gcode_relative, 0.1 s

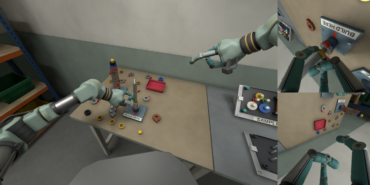R 503 -348 312, 61 35 -71, 62 35 70, 65, tips 0 28 102, 41 23 147, -40 23 147. L 529 -46 80, 13 -75 -65, -10 64 -76, 36, tips 0 -28 102, 22 -11 151, -21 -11 150. Base. Head -9 43. Camera 108 -15 554, 72 -11 -68, -15 -99 0

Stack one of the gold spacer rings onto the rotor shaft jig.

T1 G91 G1 X0.0 Y0.0 Z0.0 A0.0 B0.0 C0.0 S65.0
T2 G91 G1 X-0.1 Y0.1 Z-2.0 A0.0 B0.0 C0.0 S20.9
